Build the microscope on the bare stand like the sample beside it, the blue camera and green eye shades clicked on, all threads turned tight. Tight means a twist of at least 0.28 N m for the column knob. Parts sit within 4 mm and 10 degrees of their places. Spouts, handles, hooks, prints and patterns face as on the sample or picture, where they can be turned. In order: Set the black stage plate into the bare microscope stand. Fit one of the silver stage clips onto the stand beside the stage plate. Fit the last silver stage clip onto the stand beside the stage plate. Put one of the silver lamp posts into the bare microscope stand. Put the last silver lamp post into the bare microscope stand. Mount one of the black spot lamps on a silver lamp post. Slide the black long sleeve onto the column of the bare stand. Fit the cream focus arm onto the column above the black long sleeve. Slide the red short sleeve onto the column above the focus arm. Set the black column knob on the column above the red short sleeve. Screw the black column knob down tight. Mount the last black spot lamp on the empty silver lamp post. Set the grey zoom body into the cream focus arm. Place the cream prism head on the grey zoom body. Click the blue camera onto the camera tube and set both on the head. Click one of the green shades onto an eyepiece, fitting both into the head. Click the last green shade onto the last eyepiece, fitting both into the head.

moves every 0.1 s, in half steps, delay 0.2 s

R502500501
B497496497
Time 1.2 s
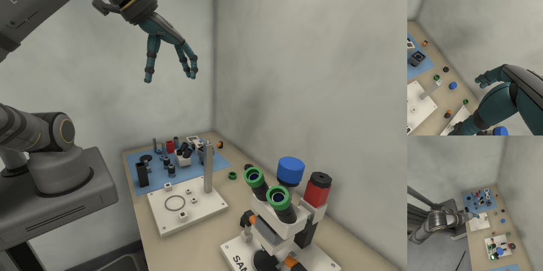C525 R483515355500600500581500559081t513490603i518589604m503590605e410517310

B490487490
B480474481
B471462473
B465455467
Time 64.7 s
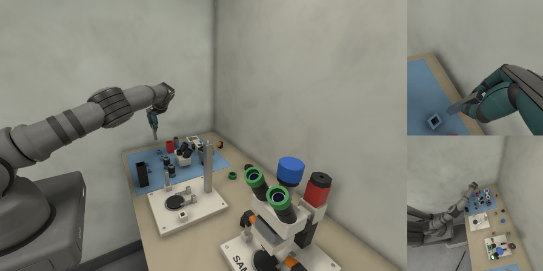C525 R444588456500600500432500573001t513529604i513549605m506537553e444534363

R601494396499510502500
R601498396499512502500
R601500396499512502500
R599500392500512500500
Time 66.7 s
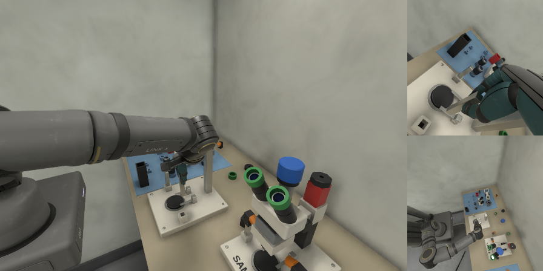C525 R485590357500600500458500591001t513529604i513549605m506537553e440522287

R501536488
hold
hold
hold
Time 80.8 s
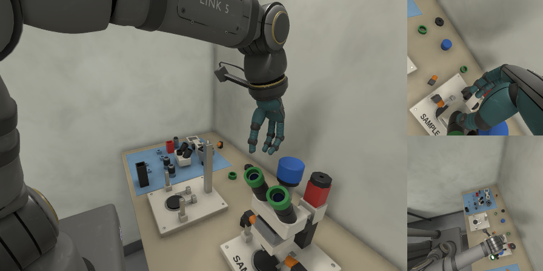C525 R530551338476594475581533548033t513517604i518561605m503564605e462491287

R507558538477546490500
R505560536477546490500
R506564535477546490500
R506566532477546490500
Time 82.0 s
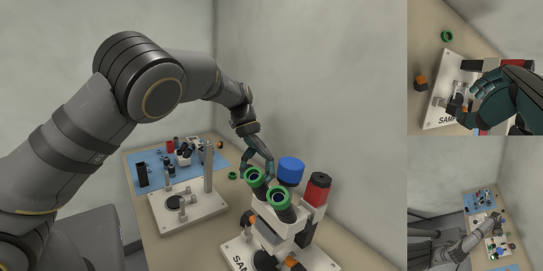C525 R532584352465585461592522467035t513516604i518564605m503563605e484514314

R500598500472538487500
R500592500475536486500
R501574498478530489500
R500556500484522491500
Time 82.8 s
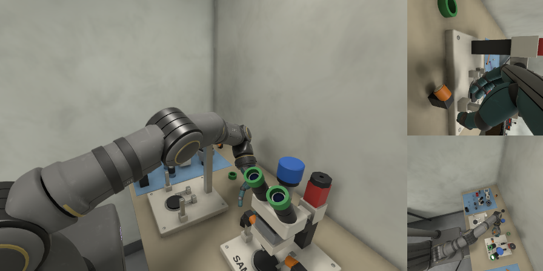C525 R532608352461580454576500435035t513516604i518564605m503563605e487540330

hold
hold
hold
R498498499
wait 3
R500512497
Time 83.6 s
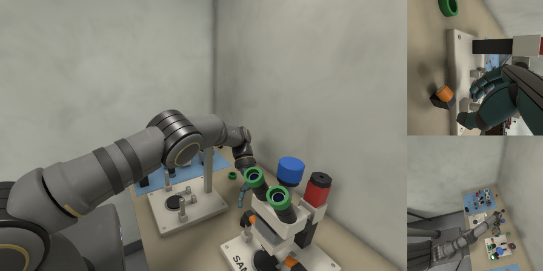C525 R532608352461580454576500435035t513516604i518564605m503563605e487540330

R498528499
R498540499
R498544499
R498540499
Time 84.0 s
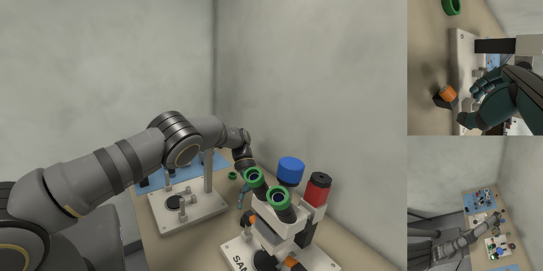C525 R532612352461580454576500435035t513516604i518564605m503563605e487542330

R498536499
R500524500
R501512498
hold
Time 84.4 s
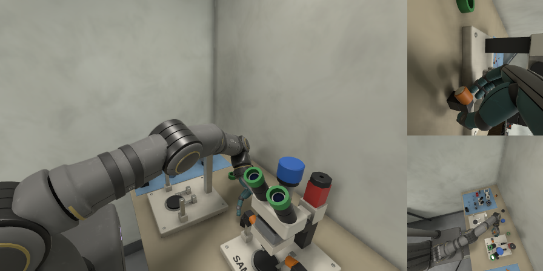C525 R532618352461580454576500435035t513516604i518564605m503563605e487546331

Rt500502500i500498500m500498500
Rt500504500i500496500m500496500
Ri500496500m500496500
Rt500504500i500496500m500496500
Rt500503500i500496500m500496500
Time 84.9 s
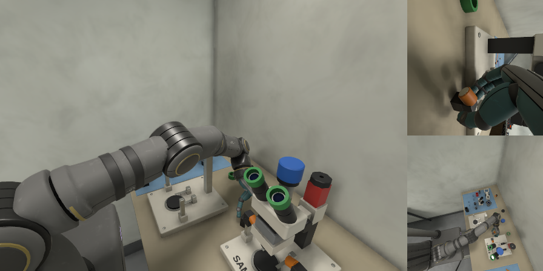C525 R532618352461580454576500435030t513518604i518561605m503560605e487546331

Rt500503500i500496500m500496500
Rt500503500i500496500m500496500
Rt500503500i500496500m500496500
Rt499503500i500496500m500496500
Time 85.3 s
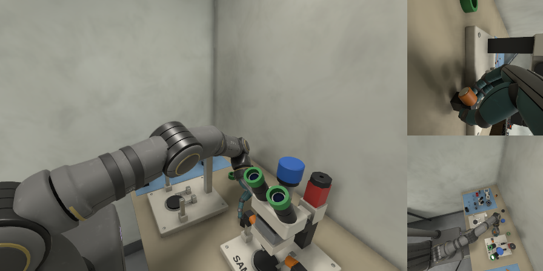C525 R532618352461580454576500435022t513522604i517556605m503556605e487546331

Rt499499500i500496500m500501500
Rt500503499i500499499m500499499
Rt501510498i500496499m500497499
Rt502516495i500492497m500495498
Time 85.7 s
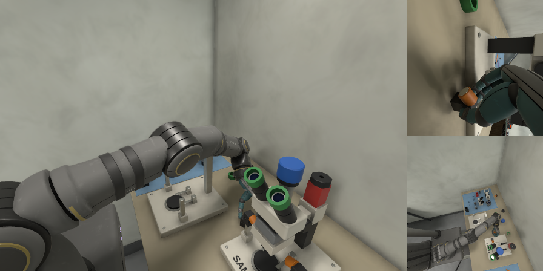C525 R532618352461580454576500435019t513522604i518553605m503554605e487546331

Rt502516495i500491497
Ri499490497m500494498
hold
Rt501514496
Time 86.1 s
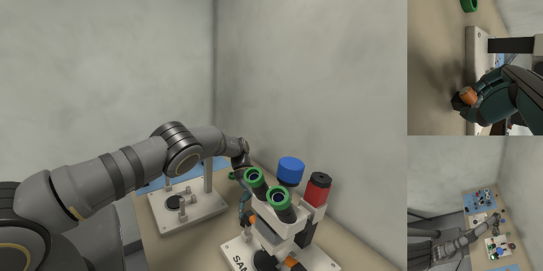C525 R532618352461580454576500435016t513525604i518553605m503553605e487546331

hold
hold
R500482500
R500462500500498500500
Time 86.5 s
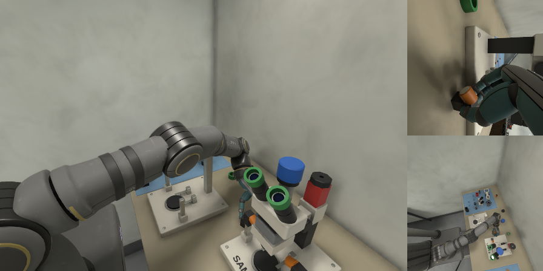C525 R532618352461580454576500435016t514524604i517553605m503553605e487546331

R500432500503492500500e504440481
R498408499504484498500e500410467
R498384499508474496500
R497368498508468496500
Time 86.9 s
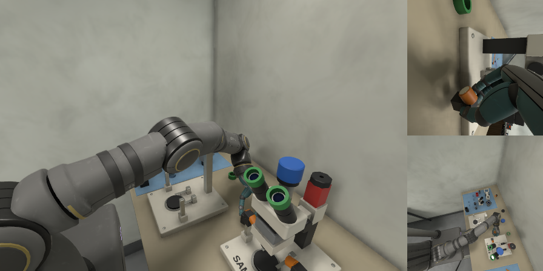C525 R532612352462580454577500437016t513524604i517553605m503553605e487539329

R491364498508466496500
R484370498507464498500
R471388498507464498500
R457406500504462498500
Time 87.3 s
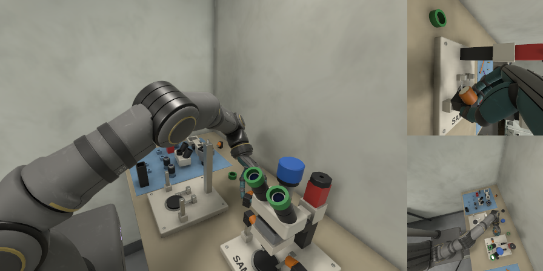C525 R531592352472583452587501451016t513524604i517553605m503553605e483519322

R443428502504462498500
R430446503502462497500e447430458
R420464503501462498500
R412476501500462497500t500515496
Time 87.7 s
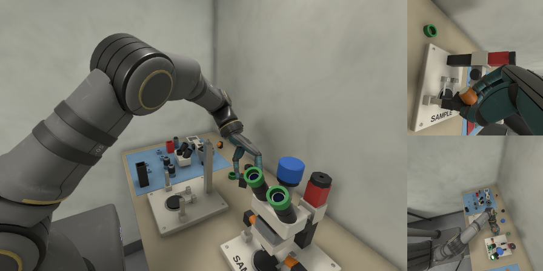C525 R525577352484585450595501470016t513524604i517553605m503553605e474505315

R406486502498462499500
R402490504498462499500
R402494504497462500500
R402498504496462499500
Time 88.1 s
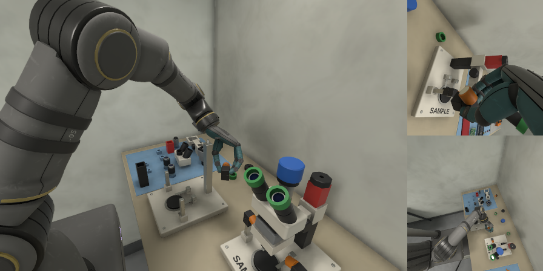C525 R511573353496585447600499491016t513524604i517553605m503553605e464496310

R406504502493464500500
R410510503493464500500
R420524503492464501500
R432542501492464501500
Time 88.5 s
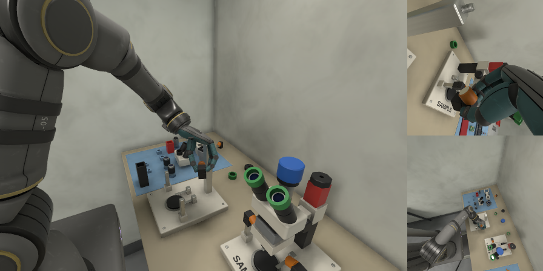C525 R496573353508583446599498512016t513524604i517553605m503553605e455492307

R452568501490464500500
R471588498490468500500
R488586499492474501500
R496570499494482501500e539526534
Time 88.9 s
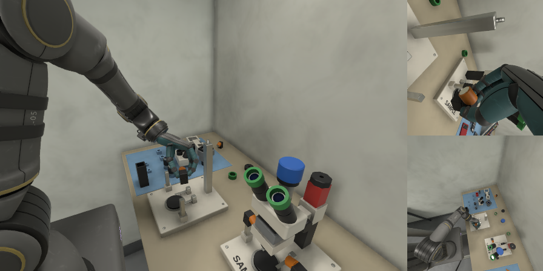C525 R485580354520581444595499532016t513524604i517553605m503553605e455492309

R500542497
hold
R501506498500498500500
hold
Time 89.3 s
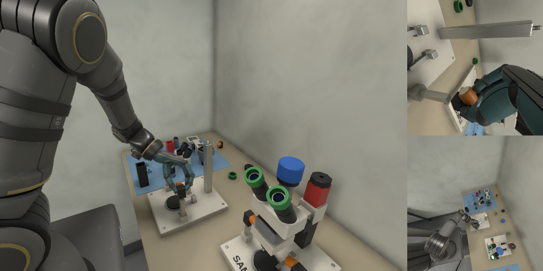C525 R484591354525579444591500541016t513524604i517553605m503553605e460496314

hold
hold
R501502498502498501500
R500504500502496501500
R500508500502494501500
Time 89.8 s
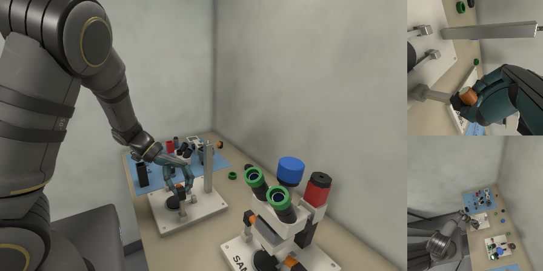C525 R484592354526579444591500542016t513524604i517553605m503553605e460496314

R500510500
R503512500
R503512500
R501514498
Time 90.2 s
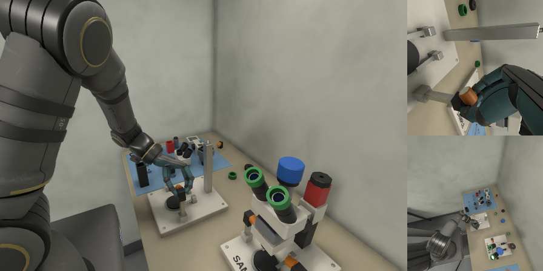C525 R484593354527579445590501545016t513524604i517553605m503553605e460496314

R501514498
R501514498
R501514498
R501514498
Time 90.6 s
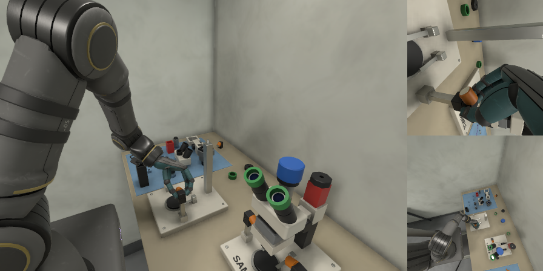C525 R484595354527579445589500545016t512524604i517553605m503553605e461497315

R501514498
R501512498
hold
hold
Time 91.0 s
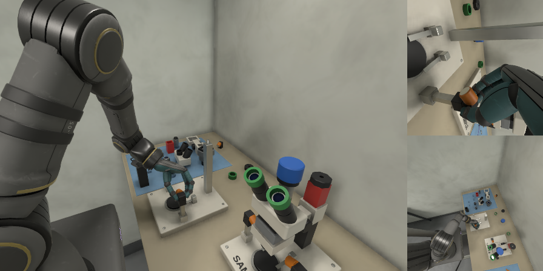C525 R484597354527579445590500544016t512524604i517553605m503553605e462498317

hold
Rt500511497i500492498m501496499
Rt500504499i500497499m500498499
Rt500499500i500501500m500501500
Rt500499500i500501500
Rt500498500i500502500m500502500
Rt500498500i500502500m500502500
Rt500496500i500504500m500504500
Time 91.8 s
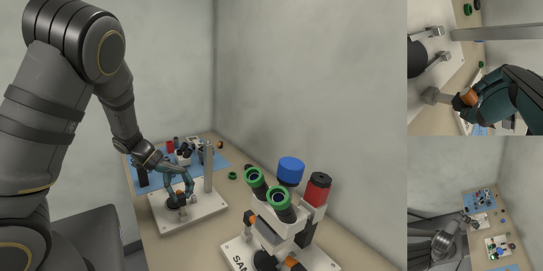C525 R484598354527579445590501545021t512522604i517555605m503555605e462498317

Rt501497500m500504500
hold
hold
R503498500t500498500i501503500m501502500
R498488506t500496500i501505500m501504500
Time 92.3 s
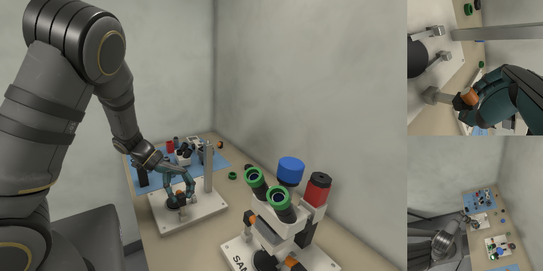C525 R484598354527579445590501545027t513519604i517559605m503559605e462498317

R494476515
R490458523
R489446524
R491444518
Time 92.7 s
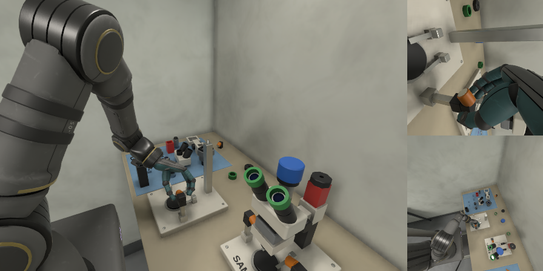C525 R483594356527579445590500545035t513515604i518563605m504563605e461498317

R496454509
R499470502
hold
hold
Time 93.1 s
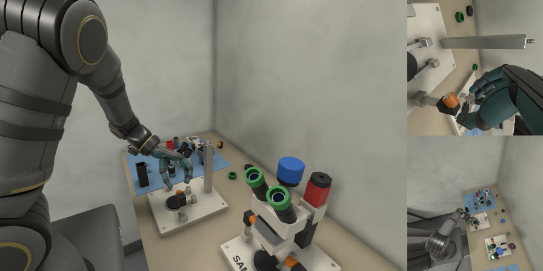C525 R482587358527579445590500545035t513515604i518563605m504563605e458495313

hold
hold
hold
R503500500
hold
R504500501
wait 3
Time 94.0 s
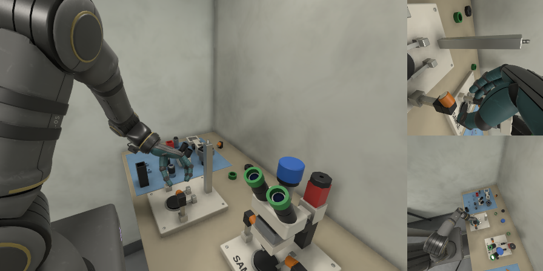C525 R482587358527579445590501545035t513515604i518563605m504563605e457494313

hold
B499502500
B498509500
B495520500
B492532500
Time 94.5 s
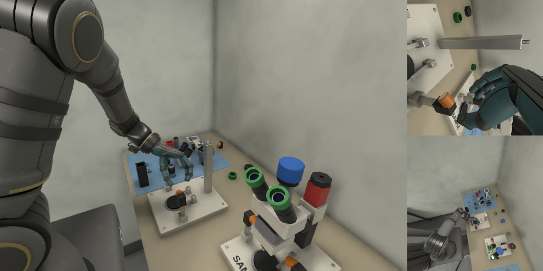C525 R482587359527579445590501545035t513515604i518563605m504563605e457495314

B490542500
B488550501
B486557501
B484563500
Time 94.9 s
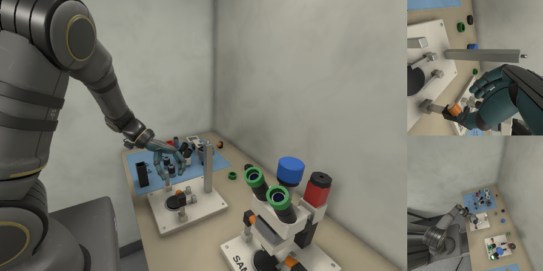C525 R473587369527579445590501545035t513515604i518563605m504563605e446494326

B483568500
B483571500
B483571501
B483570500
